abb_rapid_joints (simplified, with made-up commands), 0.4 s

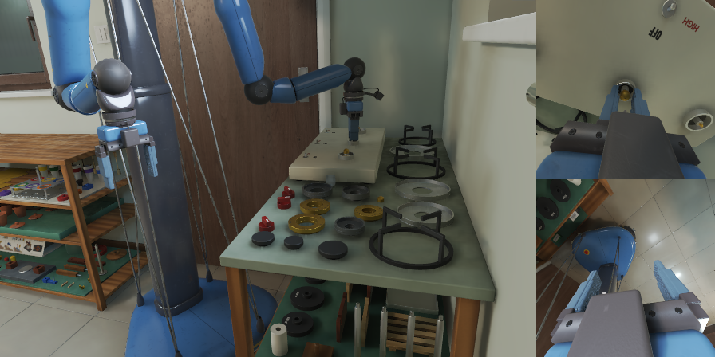R joints 2 -36 141 0 -105 -2, 215 -220 129, 0 0 -100, 0 -100 0, 94. L joints 57 6 98 0 -104 166, 294 541 79, 0 0 -100, -68 73 0, 25. Torso joints 738. Base. Camera 1044 -543 384, -70 63 -32, 68 73 -7
T_ROB_R: MoveAbsJ [1.9,-35.6,140.7,0.0,-105.0,-1.8], v10, fine, tool0;
T_ROB_R: g_MoveTo 94.0;
T_ROB_L: MoveAbsJ [56.5,5.7,97.8,-0.2,-103.6,166.2], v10, fine, tool0;
T_ROB_L: g_MoveTo 24.6;
Set_torso [737.9];
Set_base [0.0,0.0,0.0];

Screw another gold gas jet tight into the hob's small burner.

T_ROB_L: MoveAbsJ [56.5,5.7,97.8,-0.2,-103.6,165.7], v10, fine, tool0;
T_ROB_L: g_MoveTo 0.0;
Set_base [0.1,0.0,0.0];
